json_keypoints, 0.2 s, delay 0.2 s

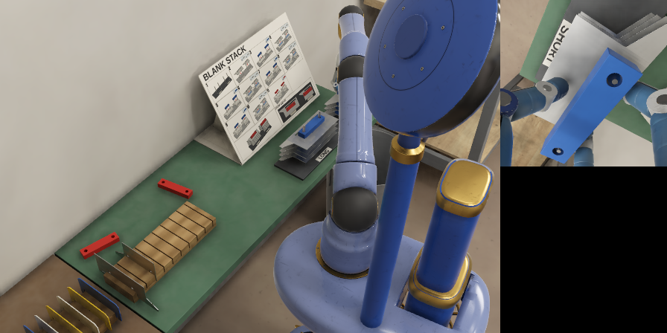R 292 -571 103, -7 -1 -100, 99 -16 -7, 32, tips 0 -24 147, 21 12 147, -21 13 146. Base. Camera -226 1026 1379, 34 -63 -70, -88 -47 -1
{"arm": {"points": [300.3, -569.1, 222.7, 266.0, -566.6, 104.8, 317.5, -574.8, 101.2], "thumb": [0.0, -23.9, 146.7], "index": [20.9, 12.2, 146.6], "middle": [-20.8, 12.6, 146.4]}, "base": [0.0, 0.0, 0.000]}

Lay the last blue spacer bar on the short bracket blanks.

{"arm": {"points": [302.9, -569.4, 222.3, 266.3, -566.5, 104.6, 322.3, -575.4, 100.7], "thumb": [0.0, -25.9, 146.7], "index": [22.9, 13.2, 146.6], "middle": [-22.8, 12.6, 147.4]}, "base": [0.0, 0.1, 0.000]}
